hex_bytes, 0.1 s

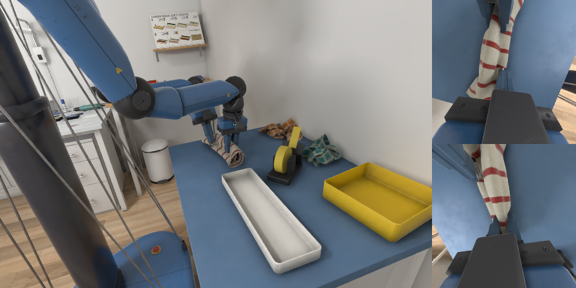R 19 359 725, -12 99 10, 93 7 36, 17. L -57 355 810, 19 91 -38, -90 1 -44, 0. Base. Camera 397, -4 42 91, 100 10 0

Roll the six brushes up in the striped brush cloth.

8018017FA800800800E907FA7FF80E800800800FFF800800800
